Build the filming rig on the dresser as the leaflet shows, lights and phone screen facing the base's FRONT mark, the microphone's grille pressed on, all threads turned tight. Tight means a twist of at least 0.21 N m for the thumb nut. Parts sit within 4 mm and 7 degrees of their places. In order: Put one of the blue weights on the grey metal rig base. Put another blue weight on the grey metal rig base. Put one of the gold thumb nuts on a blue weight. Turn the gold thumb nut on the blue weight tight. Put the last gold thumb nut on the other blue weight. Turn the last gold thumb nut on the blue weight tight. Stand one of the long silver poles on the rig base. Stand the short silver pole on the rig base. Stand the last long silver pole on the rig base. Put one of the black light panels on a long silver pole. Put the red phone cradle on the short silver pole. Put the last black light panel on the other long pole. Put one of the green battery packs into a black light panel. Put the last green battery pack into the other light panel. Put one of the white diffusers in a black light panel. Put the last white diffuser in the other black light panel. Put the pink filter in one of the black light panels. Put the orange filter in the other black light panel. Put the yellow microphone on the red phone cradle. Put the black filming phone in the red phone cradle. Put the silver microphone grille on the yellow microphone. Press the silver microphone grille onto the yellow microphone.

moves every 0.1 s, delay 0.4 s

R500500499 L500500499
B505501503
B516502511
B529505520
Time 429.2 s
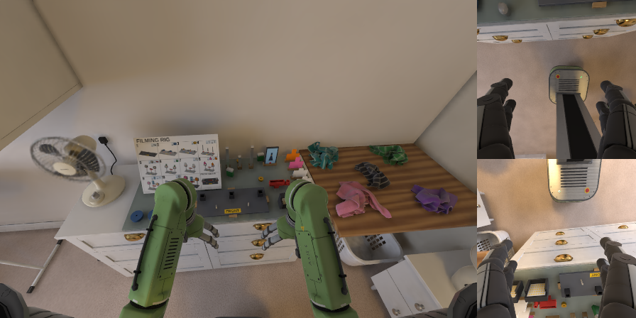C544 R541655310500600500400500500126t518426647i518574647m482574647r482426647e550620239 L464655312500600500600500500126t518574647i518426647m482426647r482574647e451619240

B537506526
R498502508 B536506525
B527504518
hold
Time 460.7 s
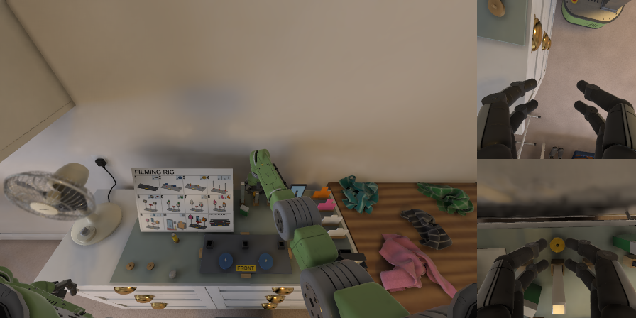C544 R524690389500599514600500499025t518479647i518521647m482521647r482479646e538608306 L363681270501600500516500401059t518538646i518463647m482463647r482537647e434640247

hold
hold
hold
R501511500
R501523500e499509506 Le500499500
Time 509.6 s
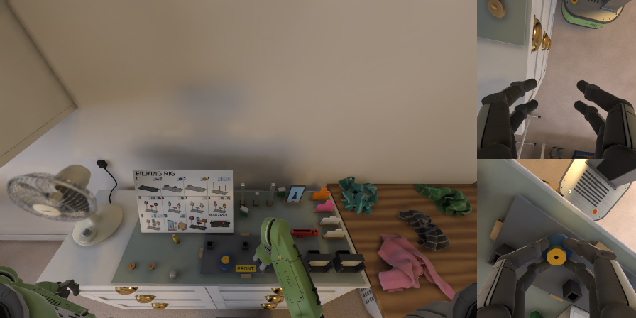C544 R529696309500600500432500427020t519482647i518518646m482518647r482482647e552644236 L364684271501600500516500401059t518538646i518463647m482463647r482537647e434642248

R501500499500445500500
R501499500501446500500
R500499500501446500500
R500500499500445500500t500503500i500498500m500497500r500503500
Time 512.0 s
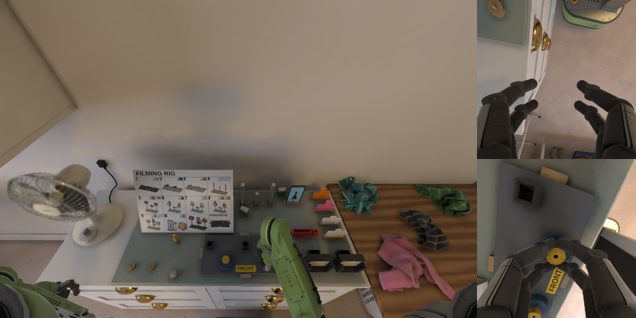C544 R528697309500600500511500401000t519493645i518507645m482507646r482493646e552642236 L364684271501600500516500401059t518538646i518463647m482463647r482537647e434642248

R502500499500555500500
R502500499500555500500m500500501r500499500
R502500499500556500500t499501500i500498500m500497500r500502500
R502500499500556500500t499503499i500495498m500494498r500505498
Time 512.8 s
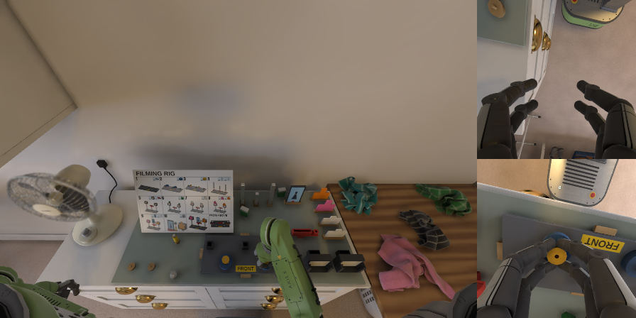C544 R529697309500600500400500499000t519492646i518508646m482508646r482493646e552646236 L364684271501600500516500401059t518538646i518463647m482463647r482537647e434642248

R502500499500555500500m500498500r500499500
R502500499500555500500m500499500
R501500499500555500500t500499500i500501500m500499500
R502500499500555501500t500495500i500504500m500504500r500495500
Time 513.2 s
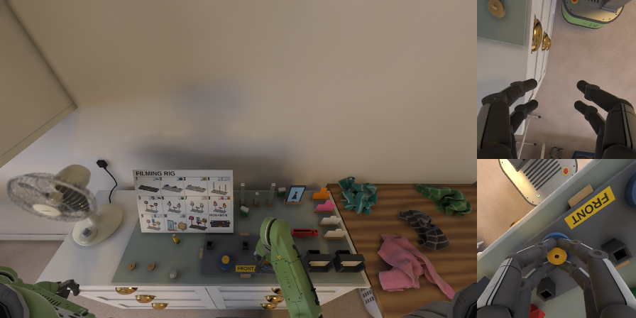C544 R528697309500600500432500573000t519492646i518508646m482508646r482493646e552648237 L364684271501600500516500401059t518538646i518463647m482463647r482537647e434642248

R502500499500543501500t500492501i500508501m500508501r500491501
R501500499500520500500t500491501i500509501m500509501r500490501
Rt500493500i500509501m500507500r500492501
Rt500497500i500506500r500496500
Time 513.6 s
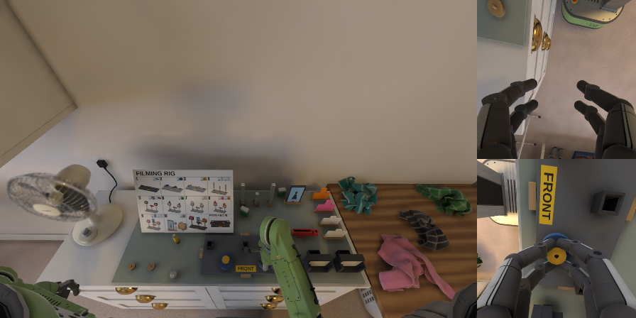C544 R529697309500600500509500600001t519492646i518508646m482509646r482493646e552649237 L364684271501600500516500401059t518538646i518463647m482463647r482537647e434642248

Ri500502500
R501500499500488500500
R501500499500465500500i500499500
R501499499501450500500
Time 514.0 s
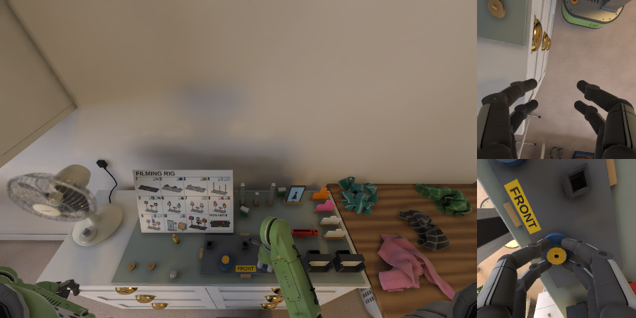C544 R528697309500600500536500593021t519482646i518518647m482518647r482482647e552649237 L364684271501600500516500401059t518538646i518463647m482463647r482537647e434642248

R501499499501445500500
R501499500500444500500
R501500499500444499500
R501500499500445499500
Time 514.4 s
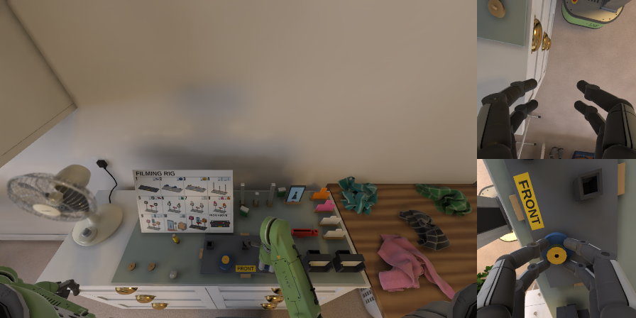C544 R529697308500600500492500600021t519482647i518518647m482518646r482482646e552649236 L364684271501600500516500401059t518538646i518463647m482463647r482537647e434642248

R501499500500445500500
R501500500500445500500
R501500499500445500500
R500500499500444500500
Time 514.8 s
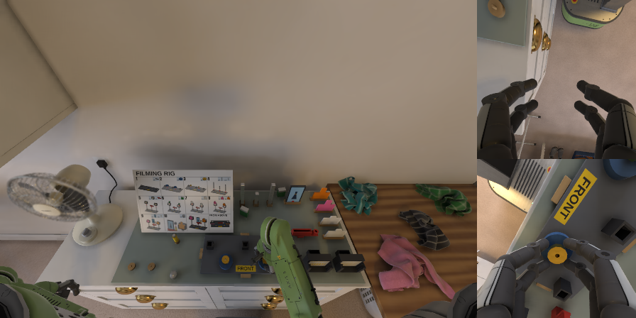C544 R529697308501600500420500560020t519482647i518518647m482518646r482482646e552647236 L364684271501600500516500401059t518538646i518463647m482463647r482537647e434642248

R500499500500444500500
R501500499500445500500
R501500499500445500500
R501500499500444500500
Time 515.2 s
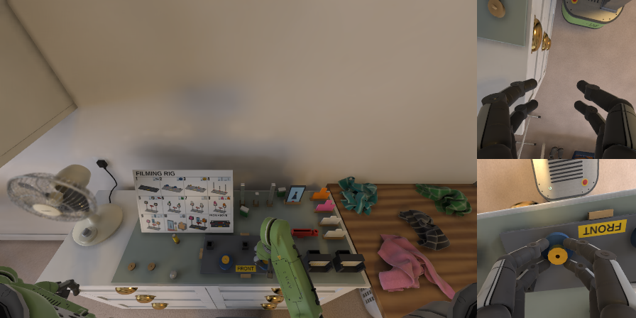C544 R529697309500600500400500492020t519482647i518518647m482518646r482482646e552646236 L364684271501600500516500401059t518538646i518463647m482463647r482537647e434642248

R501499499500445500500
R501499500501445500500
R501500499501444500500
R500500499500445500500
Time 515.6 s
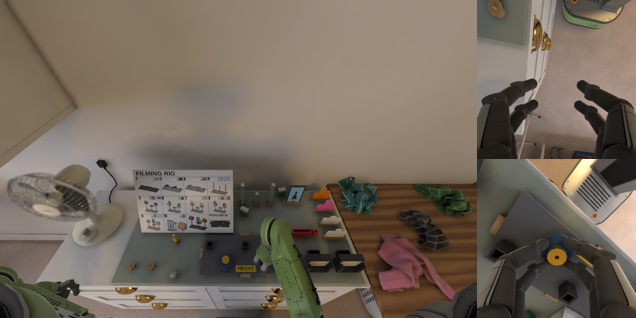C544 R529697309500600500440500420020t519482647i518518647m482518646r482482646e552644236 L364684271501600500516500401059t518538646i518463647m482463647r482537647e434642248

R500500499500445499500
R501499500501444500500
R501500499500445500500
R501500500500445500500t500505500i500495500m500495500r500504500
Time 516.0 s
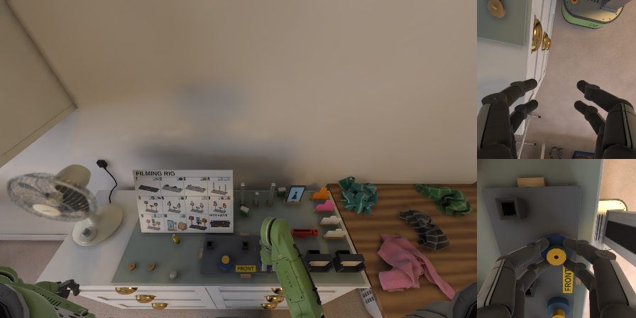C544 R529697308500600500520500402020t519482647i518518647m482518646r482482646e552642236 L364684271501600500516500401059t518538646i518463647m482463647r482537647e434642248

R501499499500445500500
R501499499500457500500t500505500i500495500m500495500r500505500
R501500499500479500500t500505500i500495500m500495500r500505500
Rt499500500i500496500m500495500r500505500
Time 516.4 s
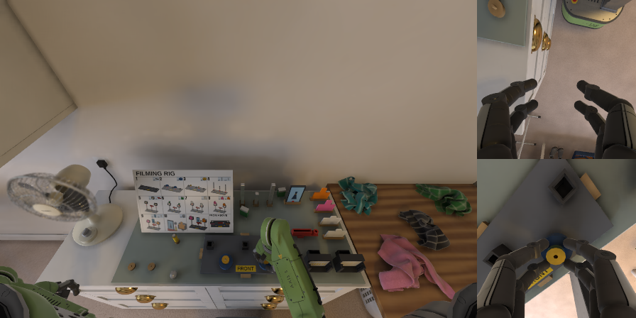C544 R529697309500600500586500449020t519482647i518518647m482518646r482482646e552640236 L364684271501600500516500401059t518538646i518463647m482463647r482537647e434642248

Rt500502499i500496499m500497499r500503499
Rt500509496i500489495m500489495r500511495
R501500499500513500500i500489494
R501499499501535500500t500511495i500486493m500486493r500514493e500497499 Le500501500
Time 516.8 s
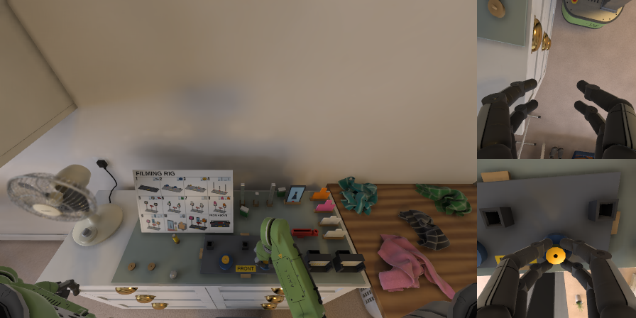C544 R529697309500600500600500496008t519488647i518512647m482512647r482488646e552639235 L364684271501600500516500401059t518538646i518463647m482463647r482537647e434642248

R501499499501550500500t499510495i500485492m500487493r500515492
R501498500500554501500t499513494i500483491m500484492r500517491
R501498500500555501500t499513494i500482491m500483491r500519491
R501498500500555500500i500482490m500482491r500519490
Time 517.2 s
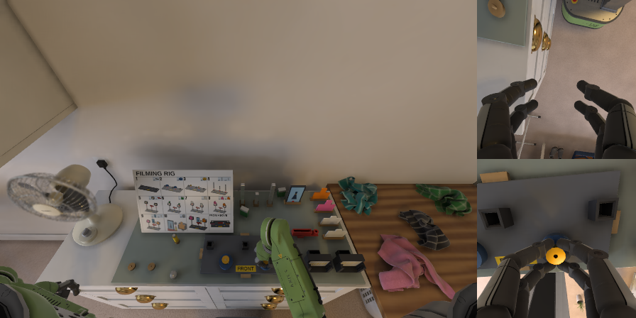C544 R529697308500600500598500481000t519492645i518507645m482506644r482492645e552639235 L364684271501600500516500401059t518538646i518463647m482463647r482537647e434643248

R501498500500555500500i500484491m500485492r500517491
R502498500501555500500t499510496i500486493m500487494r500515493
R502498500500555500500t499508497i500488495m500490496r500512495
R502498500500556500500t499506497i500490495m500491496r500510495
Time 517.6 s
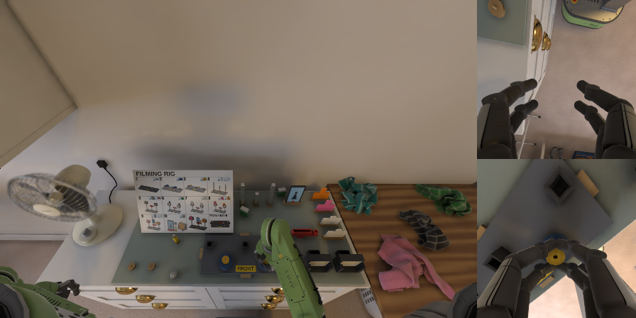C544 R529697308500600500554500416000t519495644i518504644m482504643r482494644e552641235 L364684271501600500516500401059t518538646i518463647m482463647r482537647e434643248

R502499500500556500500t499504498i500492497m500493497r500508497
R502499499500555500500t499502499i500495498m500496498r500505498
R503499499500555500500t499501500i500497499m500498500r500503499
R503499499500555500500t499500500i500498499m500499500r500501499
